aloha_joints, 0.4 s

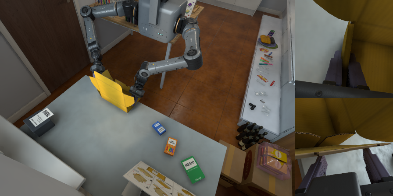R joints 72 63 -106 110 1 -9 22, 555 -176 850, 64 59 -48, 70 -19 69, 71. L joints 91 30 -115 102 -51 -37 -27, 572 123 816, 57 -3 -82, -5 -100 0, 13. Torso joints 345. Base. Camera 1094 488 1705, -55 -27 -79, -50 86 6
[1.583, 0.518, -1.999, 1.786, -0.890, -0.641, -0.468, 0.14, 1.249, 1.107, -1.850, 1.924, 0.014, -0.161, 0.385, 0.75, 0.345, 0.000, 0.000, 0.000]

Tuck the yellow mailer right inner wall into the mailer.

[1.579, 0.515, -2.002, 1.782, -0.887, -0.642, -0.470, 0.09, 1.333, 1.015, -1.897, 2.031, -0.053, -0.549, 0.137, 0.71, 0.347, 0.000, 0.000, 0.000]
